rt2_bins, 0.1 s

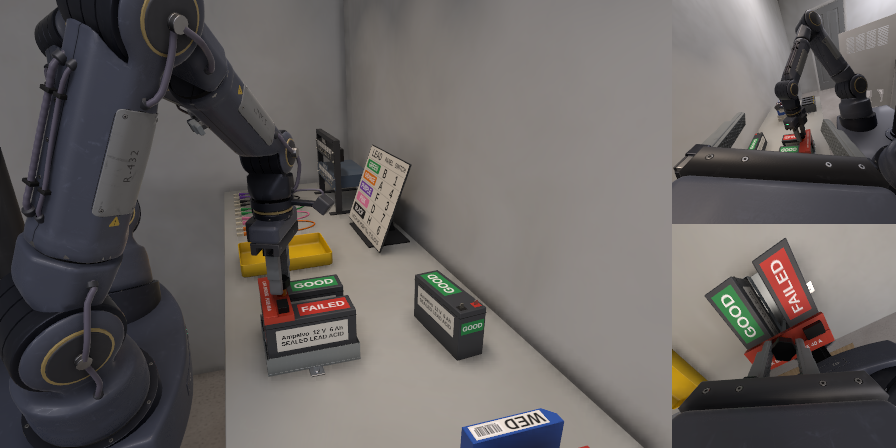R 344 -32 135, 0 1 -100, -53 -85 0, 32. L 323 243 391, 10 -99 -7, -92 -6 -39, 110. Camera 209 -689 484, 32 88 -35, 93 -36 -4

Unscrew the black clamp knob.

0 128 128 128 128 128 168 214 128 128 128 128 128 128 0
